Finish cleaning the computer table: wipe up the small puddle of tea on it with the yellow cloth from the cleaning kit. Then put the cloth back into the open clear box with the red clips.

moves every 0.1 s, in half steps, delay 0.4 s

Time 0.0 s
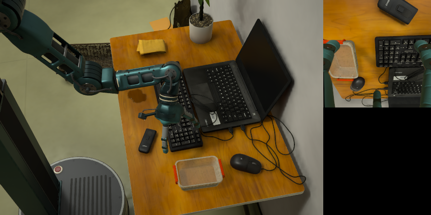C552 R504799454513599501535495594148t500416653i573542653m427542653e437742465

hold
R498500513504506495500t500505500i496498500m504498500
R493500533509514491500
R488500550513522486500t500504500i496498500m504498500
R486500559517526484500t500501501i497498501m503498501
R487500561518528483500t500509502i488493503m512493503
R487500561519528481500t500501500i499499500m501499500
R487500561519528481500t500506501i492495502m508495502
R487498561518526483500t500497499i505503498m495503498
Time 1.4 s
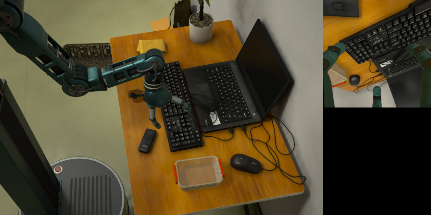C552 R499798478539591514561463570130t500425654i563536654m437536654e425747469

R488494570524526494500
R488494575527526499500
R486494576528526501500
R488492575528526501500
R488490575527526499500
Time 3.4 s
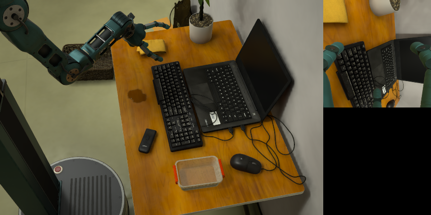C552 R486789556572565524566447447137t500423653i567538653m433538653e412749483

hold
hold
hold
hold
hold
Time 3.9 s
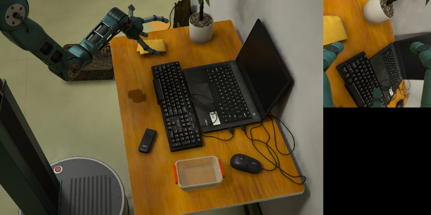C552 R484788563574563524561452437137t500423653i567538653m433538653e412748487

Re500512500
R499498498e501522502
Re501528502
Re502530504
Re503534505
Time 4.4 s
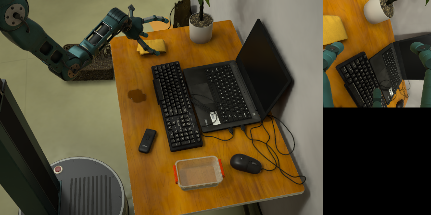C552 R485788563574563524561452437137t500423653i567538653m433538653e412748486

Re506536506
Re506536508
Re506536508
Re507536510
Re507534510
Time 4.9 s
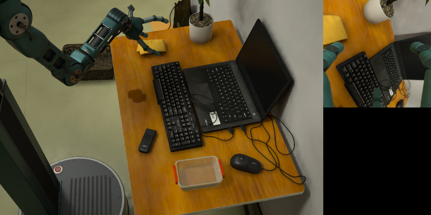C552 R484788563574563524561452437137t500423653i567538653m433538653e413755487

Re506528508
R503500501e504522507
Re503516505
R500502500
hold
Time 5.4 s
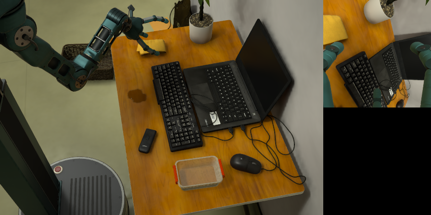C552 R484787563574563524561452437137t500423653i567538653m433538653e414765489

hold
hold
R496514514502502499500
R493528533504504500500
R489544551505506502500
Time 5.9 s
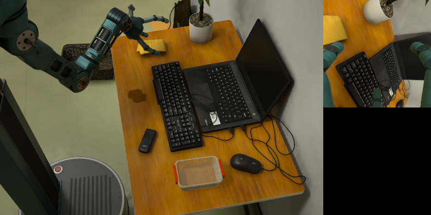C552 R485787563574563524561452437137t500423653i567538653m433538653e415768490

R488554566508506502500
R486560571508506502500
R484562572508506502500
R485560569508504502500
R486556562507504501500
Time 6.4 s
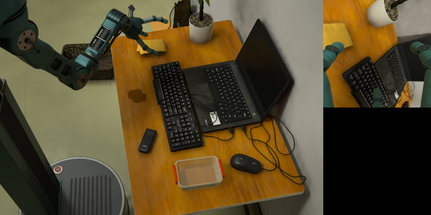C552 R483794571574563523559455433137t500423653i567538653m433538653e415767493

R489544547
R494530531503502501500
R497514515
hold
hold
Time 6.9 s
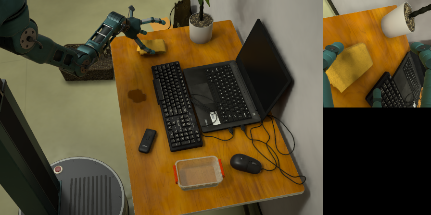C552 R479810589575562523556460428137t500423653i567538653m433538653e415762503

hold
R504514498t500504500i498499500m502499500
R504530498t500506500i496498500m504498500
R502538499
R502536499i497498500m503498500
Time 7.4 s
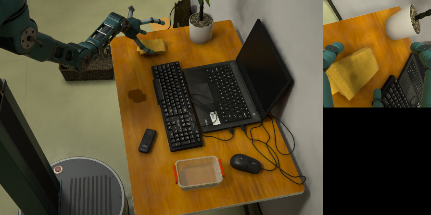C552 R479813592575562523556460427137t500423653i567538653m433538653e416760507

R499528498i497498500m503498500
R499518498t500501500i497498500m503498500
R497510499t500502500i497498500m504498500
Rt500503500i496498500m504498500
R498504501t500503500i496498500m504498500
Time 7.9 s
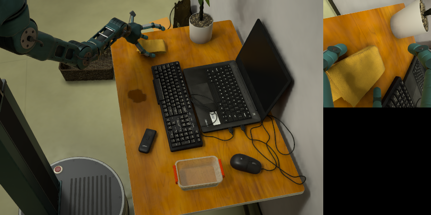C552 R479820591575562523556460427127t500429653i562536653m438536653e417758509

R500504500t500503500i496498500m504498500
R500502500t500503500i496498500m504498500
R499502498t500503500i496498500m504498500
Rt500503500i496498500m504498500
R497502499t500503500i496498500m504498500
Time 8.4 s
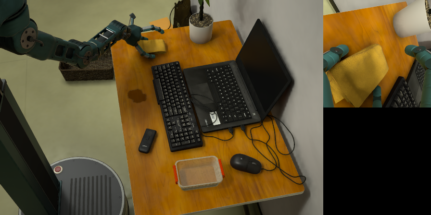C552 R479823591575562523556460427116t500432653i557533653m443533653e417758509

Rt500504500i496498500m504498500
R499504498t500504500i496498500m504498500
Rt500504500i496498500m504498500
R500502500t500503500i496498500m504498500
R498502501t500503500i496498500m504498500
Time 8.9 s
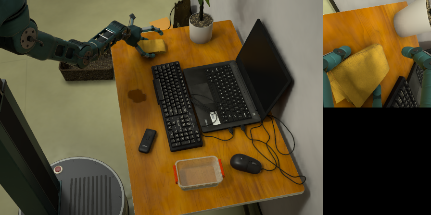C552 R478823591575562523556460427105t500437653i551530653m449530653e417758509

R497502499t500504500i496498500m504498500
R497504499t500504500i496498500m504498500
Rt500504500i496498500m504498500
R500502500t500504500i496498500m504498500
R499502498t500504500i496497500m504497500
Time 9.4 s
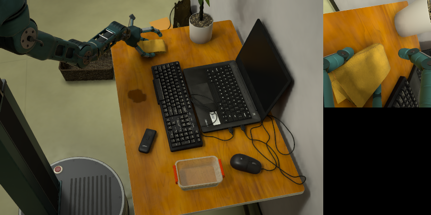C552 R478824591575562523556460427092t500443653i546527653m454526653e417758509

R499502498t500505500i496497500m504497500
R500504500t500505500i496497500m504497500
R498504501t500505500i496497500m504497500
Rt500505500i495497500m505497500
R499502498t500505500i495497500m505497500
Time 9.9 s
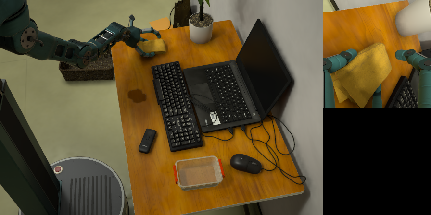C552 R478824591575562523556460427080t500449653i540523653m460523653e417758509

R499502498t500505500i495497500m505497500
R499502498t500506500i495497500m505497500
R497504499t500506500i495497500m505497500
Rt500506500i495497500m505497500
Rt500506500i495497500m505497500
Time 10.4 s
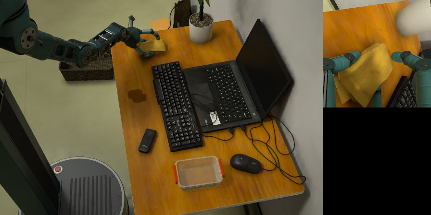C552 R478825591575562523556460427065t500456653i534520653m466520653e417758510

R500502500t500506500i495497500m505497500
Rt500506500i495497500m505497500
R500502500t500506500i495497500m505497500
R497502499t500506500i495497500m505497500
R497502499t500506500i495497500m505497500
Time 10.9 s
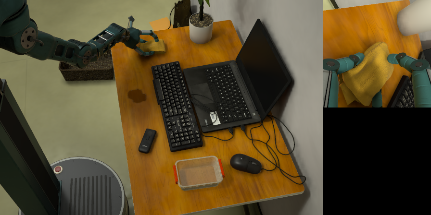C552 R477826591575562523556460427048t500465653i526515653m472516653e417758510

R497504499t500506500i495497500m506497500
Rt500506499i495497499m506497499
R500502500t500507499i495497499m506497499
R499502498t500506499i495497499m506497499
Rt500505500i496497500
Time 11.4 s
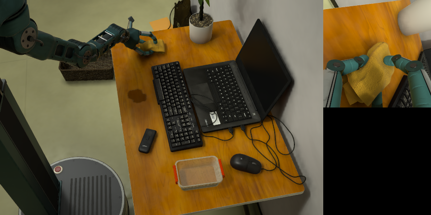C552 R477827590575562523556460427032t500474653i519511653m479512653e417758510

Rt500505500i496497500m505497499
Rt500506500i495497500m506497499
Rt500507499i494496499m506496499
Rt500502499i493496499m503498499
Rt500508497i491495496m509495496
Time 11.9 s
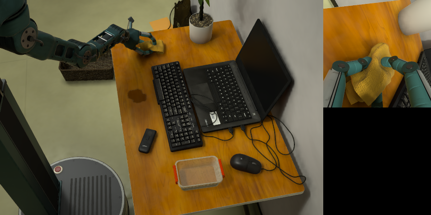C552 R477827590575562523556460427020t500481653i515509653m484509653e417758510

R500498500t500517492i480489488m520488488
R499482498t500525487i472484479m529483480
R499460494t500525485i470483476m531482477
R496444484t500524486i470483477
R492440468500498500500m530483478
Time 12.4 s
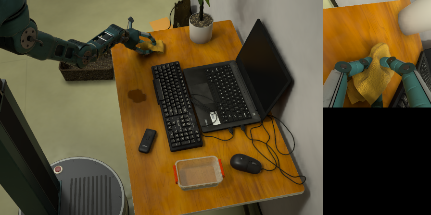C552 R477827590575562523556460427016t500483654i513507654m485509654e417758510

R485450442500496500500
R481466417501496502500
R477480406501494502500
R475486402500494500500
R475490402498494501500
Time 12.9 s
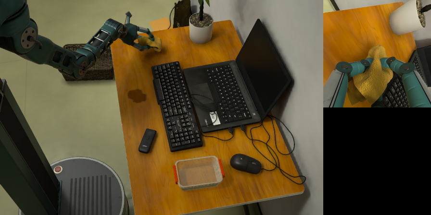C552 R475815585574563524557461428013t500485653i512507653m486508653e413763502

R477490406498496501500
R482492424500496500500
R486496444
R493498470
R498500492497500499500
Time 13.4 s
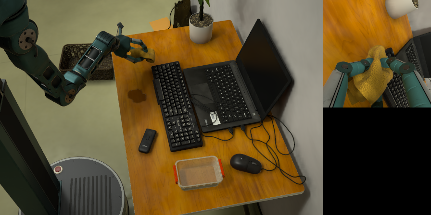C552 R468810561571564528562462431013t500485653i512507653m486508653e404773479

R501500502
R501500502
R500502496
R495510478500498500500
R488520456501496502500
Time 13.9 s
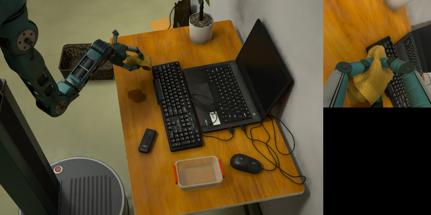C552 R466809551571564529563461432013t500485653i512507653m486508653e398775469

R486536440501496502500
R484548432500496500500
R484558440498496501500
R490560456
R505548470
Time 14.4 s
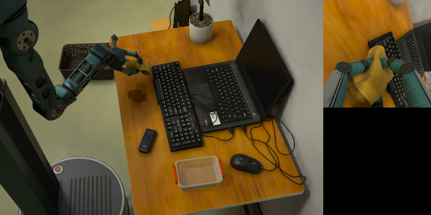C552 R464813545570565530564462433013t500485653i512507653m486508653e396775465

R515534476
R520516473
R517508464
R512506455
R509506454
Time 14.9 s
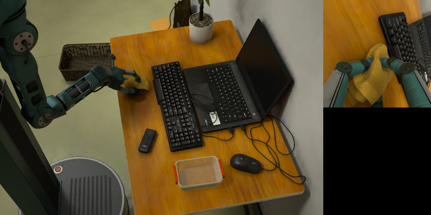C552 R463826532569565531565462435013t500485653i512507653m486508653e388775457

R509506454
R509506454
R507504453
R502504453
R493506456
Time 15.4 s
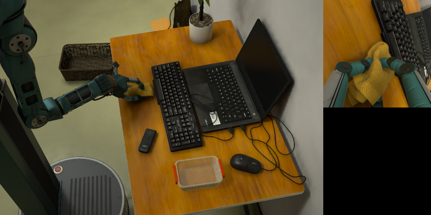C552 R467827523569565532565462434013t500485653i512507653m486508653e384775456

R482506467
R472504495
R467504527
R472506549
R479504559
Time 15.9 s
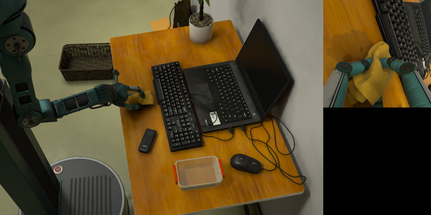C552 R467827512569565532565462434013t500485653i512507653m486508653e379774457

R484504563
R489504565
R499504562
R509504554
R522504520
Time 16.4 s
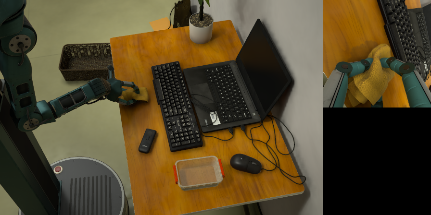C552 R461827520570565531565462434013t500485653i512507653m486508653e379774453

R530504484
R528504455
R521504441
R513504436
R509504436
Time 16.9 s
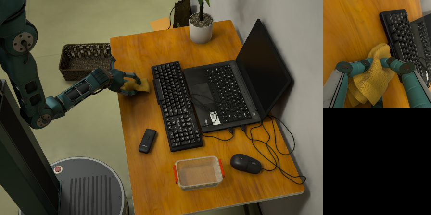C552 R463827530569565531565462435013t500485653i512507653m486508653e387775456

R502504440
R492504447
R477504478
R465504512
R469504539
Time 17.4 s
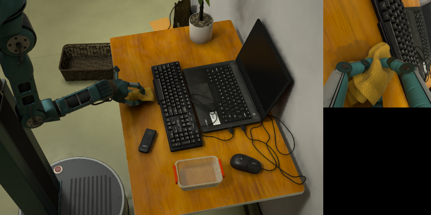C552 R468827516569565532565462435013t500485653i512507653m486508653e382774456

R476504553
R484504563
R488504566
R496504564
R502504555
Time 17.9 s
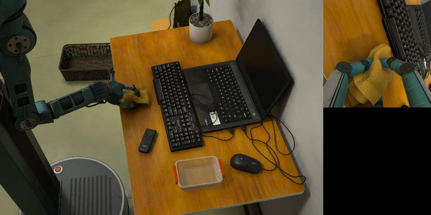C552 R462827516570565531565462434013t500485653i512507653m486508653e377773454

R517504527
R531504495
R531504465
R524500451
R514480454
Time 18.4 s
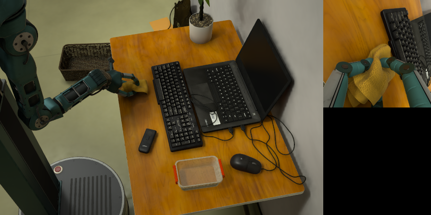C552 R461827530570565531565461434013t500485653i512507653m486508653e385775455

R511456465
R521438459499502498500
R534432445499504498500
R540430435499506498500
R541432433499506498500
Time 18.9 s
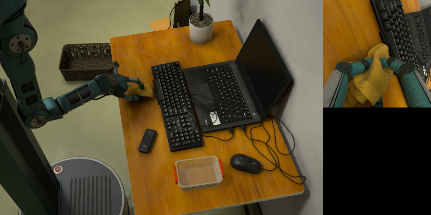C552 R467824522569565531566462435013t500485653i512507653m486508653e384775456

R536444440499506498500
R528458455500506500500
R515478476500504500500
hold
hold
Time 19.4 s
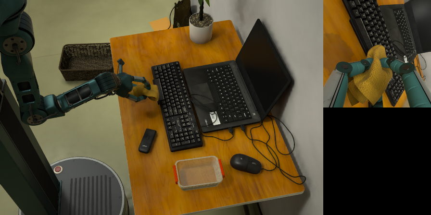C552 R476807506571565529563461432013t500485653i512507653m486508653e383775459

hold
hold
R511490483500502500500
R525480462502504499500
R541478437502508499500
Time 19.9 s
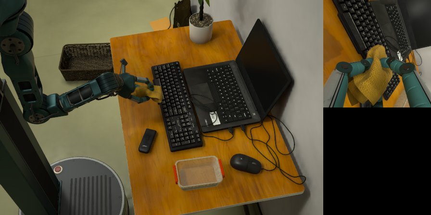C552 R479803502571564527561461431013t500486653i512507653m486508653e386775461

R551484418500508500500
R557490408500508500500
R558494405500508500500
R557498404498510501500
R558498405498510501500
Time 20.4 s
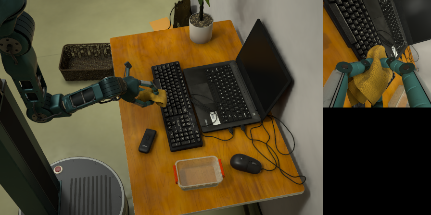C552 R485799493573564525559462429013t500486653i512507653m486508653e389775462

R558498405499510498500
R558500405500510500500
R558500405500508500500
R558498405498508501500
R555496404498508501500
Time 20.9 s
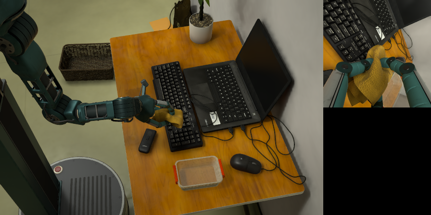C552 R500798467574564520554462425012t500486652i512507653m486508653e405775460

R556494406500510500500
R554492410500512500500
R550488416498516501500
R538488436499518503500
R526490459499516503500
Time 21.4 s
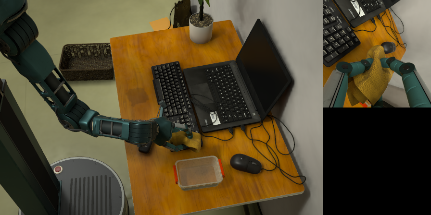C552 R516797442575564515549462421012t500486652i512507653m486508653e422770449

R512494480
R503496494500504500500
hold
hold
hold
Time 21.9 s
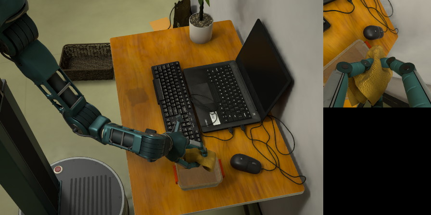C552 R526795425576565505539462416012t500486652i512507653m486508653e433762440

R501518502499500512500
R501536502499500523500
R501546502498502530500
R501548502499502532500
R501548502498500530500
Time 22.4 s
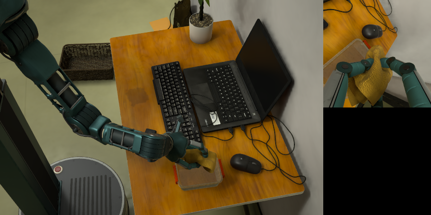C552 R526795424575566505539462416012t500486652i511507653m486508653e433762439

R501548502499500523500
R500546500
R497544499500500504500
R498538501
R500532500
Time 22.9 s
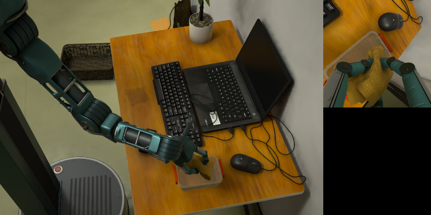C552 R526808425556583504547472417012t500486652i511506653m486508653e442756438

R500518500
R500506500
hold
hold
R500492500t500522487i472484479m529483479
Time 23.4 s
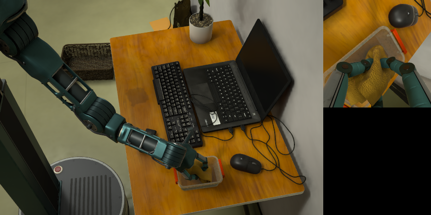C552 R526819425553585504548474417012t500486652i511506653m486508653e446753437

R500484500t500508494i485492489m516491489
R500482500t500481501i513508500m489506499
R500482500t500468502i531518501m472516500
R500474500t500461501i533519501m467519500
R500470500i527516499
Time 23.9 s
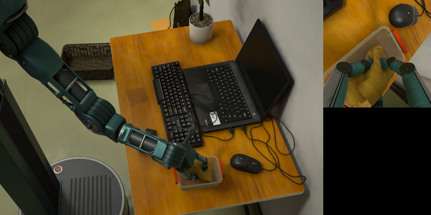C552 R526818425553585504548474417012t500486652i511506653m486508653e446753437

R500476500t500489499i513507499m488507499
R498488501
R500494500
R500494500
R496480500501500493500
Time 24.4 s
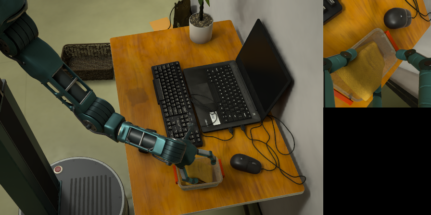C552 R526811425553585504548474416088t500446653i545526653m455526653e445754437

R487468500501500486500
R478460498501500477500
R474458498500500470500
R472464499501500468500
R475472500502500470500
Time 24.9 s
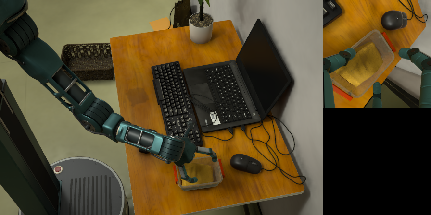C552 R525808425555583504547472416092t500446653i547527653m453527652e444755437

R486484499502500478500
hold
hold
hold
hold
